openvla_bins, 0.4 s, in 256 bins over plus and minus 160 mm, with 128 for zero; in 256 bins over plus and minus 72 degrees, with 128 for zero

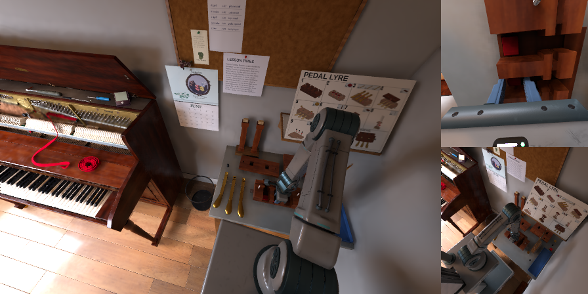R 323 295 902, 0 65 76, 22 -74 63, 32. Base. Camera 920, 0 -65 -76

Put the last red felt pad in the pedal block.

139 113 100 132 126 122 75 128 128 128
